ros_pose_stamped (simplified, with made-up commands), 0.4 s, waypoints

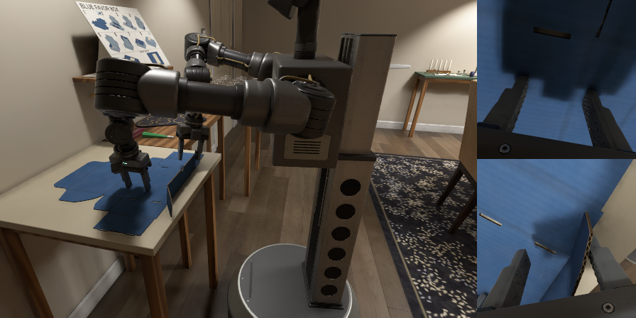R 428 -59 804, 16 16 -97, -83 -51 -22, 60. L 557 116 776, -3 -17 -98, 99 -17 0, 59. Base. Camera 173 867 1242, 7 -90 -43, -100 -8 1
right_pose: {position: {x: 0.4275, y: -0.0592, z: 0.8035}, orientation: {x: -0.867, y: 0.484, z: -0.034, w: 0.108}}
right_gripper: {position: 0.0596}
left_pose: {position: {x: 0.5569, y: 0.1158, z: 0.7762}, orientation: {x: 0.762, y: 0.641, z: -0.066, w: 0.057}}
left_gripper: {position: 0.0588}
base: {forward: 0.0000, left: 0.0000, turn_left: 0.000}

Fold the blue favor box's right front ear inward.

right_pose: {position: {x: 0.4483, y: -0.0431, z: 0.8030}, orientation: {x: -0.934, y: 0.340, z: -0.050, w: 0.101}}
right_gripper: {position: 0.0546}
left_pose: {position: {x: 0.5574, y: 0.1171, z: 0.7651}, orientation: {x: 0.762, y: 0.641, z: -0.065, w: 0.057}}
left_gripper: {position: 0.0602}
